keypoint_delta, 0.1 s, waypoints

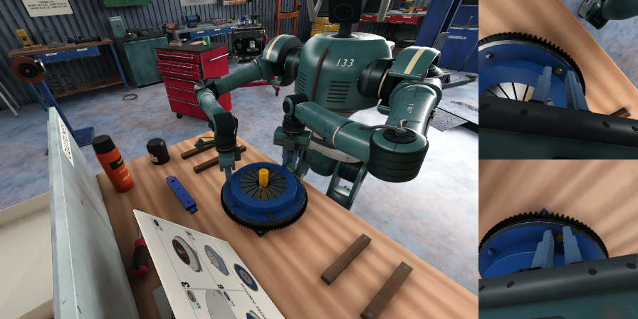R -62 505 568, 0 100 1, -9 -1 100, 16. L 150 475 600, -1 100 -1, 91 0 -41, 22. Base. Camera 593, -3 60 80, 100 5 0

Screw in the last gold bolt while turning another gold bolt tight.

R500500501492500515509500486 L501514498494499502505499498 B500500500
